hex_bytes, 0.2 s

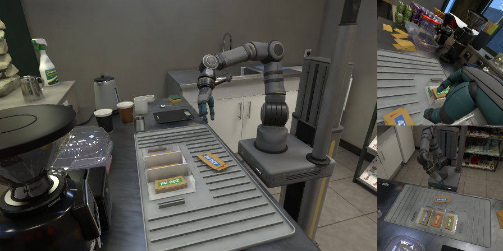R 63 317 776, 19 96 -22, -52 -9 -85, 23, tips 13 15 105, 13 64 105, 6 37 63. Base. Camera 509, -1 40 92, 100 3 0

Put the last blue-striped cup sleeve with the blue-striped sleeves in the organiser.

7917C09A37D285495A9BF8007E0800800826800800800800800800800
